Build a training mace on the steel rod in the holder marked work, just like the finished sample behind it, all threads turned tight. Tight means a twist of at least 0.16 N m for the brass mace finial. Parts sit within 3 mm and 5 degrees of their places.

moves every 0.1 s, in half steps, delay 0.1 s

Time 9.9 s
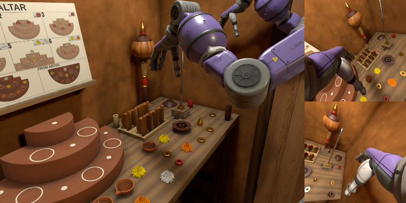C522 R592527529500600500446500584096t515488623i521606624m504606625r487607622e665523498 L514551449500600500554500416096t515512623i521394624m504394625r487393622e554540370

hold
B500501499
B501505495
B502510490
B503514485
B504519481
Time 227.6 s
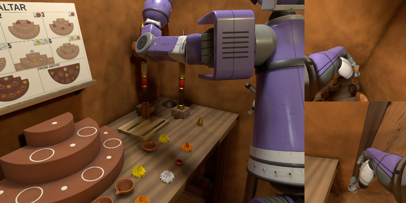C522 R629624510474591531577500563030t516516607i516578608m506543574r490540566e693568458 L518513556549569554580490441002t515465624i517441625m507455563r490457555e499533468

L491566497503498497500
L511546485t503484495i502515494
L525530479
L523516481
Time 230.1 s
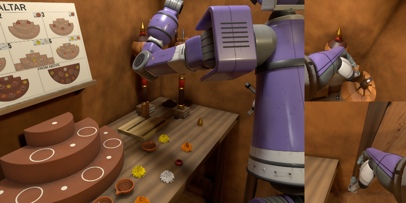C522 R629624510474591531577500564030t516516607i516578608m506543574r490540566e693568458 L529530545552566554581482444001t516464624i517441625m507455563r490457555e496549461

hold
hold
hold
L509500505495500506500
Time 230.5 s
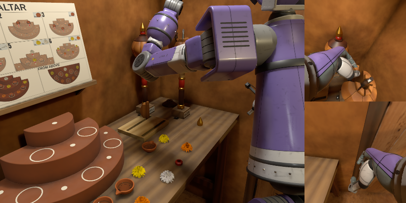C522 R629624510474591531577500564030t516516607i516578608m506543574r490540566e693568459 L529530545552566554581482444001t516464624i517441625m507455563r490457555e496550461

L516500509492502512500
L522498512491506516500
L520498513492510517500
L515498514495522511500
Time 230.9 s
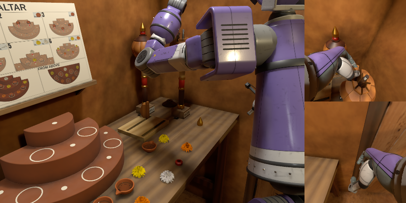C522 R629624510474591531577500563030t516516607i516578608m506543574r490540566e693568458 L532531547548573549581486442001t516465624i517441625m507455563r490457555e499547464

L507500512499532504500
L505500513500536500500
L505500513501538499500e490494493
L506498511501540499500
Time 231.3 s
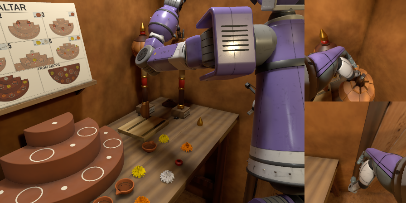C522 R629624510474591531577500564030t516516607i516578608m506543574r490540566e693568458 L534531549554576536566488426002t517465624i517441625m507455563r490457555e499545466

L506498508500538500500
L507500510500538500500
L507500510501538499500
L509500508501538499500
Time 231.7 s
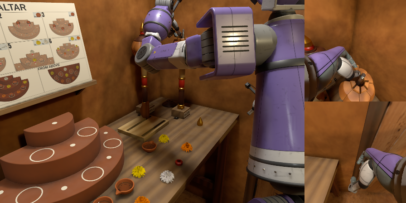C522 R629624510474591531577500563030t516516607i516578608m506543574r490540566e693568458 L536531551563576519542488410002t517465625i517441625m507455563r490457555e499543466

L509498508500536500500
L509498508500534500500
L509500505501528499500
L506500503501518499500
